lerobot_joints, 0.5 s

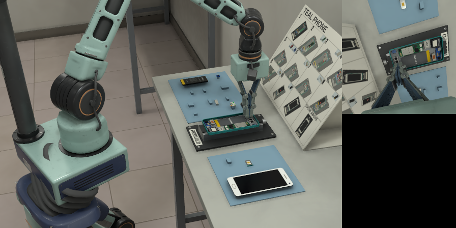R joints -10 31 -39 102 24 55 75, 488 -166 53, 1 0 -100, -91 42 -1, 0. Torso joints 303. Base. Camera -418 -1051 862, 48 69 -54, 80 -60 -5
{"j1.pos": -10.1, "j2.pos": 31.5, "j3.pos": -39.3, "j4.pos": 102.1, "j5.pos": 24.3, "j6.pos": 54.5, "j7.pos": 75.2, "grip.pos": 0, "t1.pos": 303.0, "forward.pos": 0.0, "left.pos": 0.0, "turn_left.pos": 0.0}

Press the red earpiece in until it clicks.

{"j1.pos": -9.6, "j2.pos": 32.4, "j3.pos": -38.8, "j4.pos": 102.3, "j5.pos": 24.9, "j6.pos": 53.6, "j7.pos": 74.8, "grip.pos": 0, "t1.pos": 302.5, "forward.pos": 0.1, "left.pos": -0.1, "turn_left.pos": 0.0}
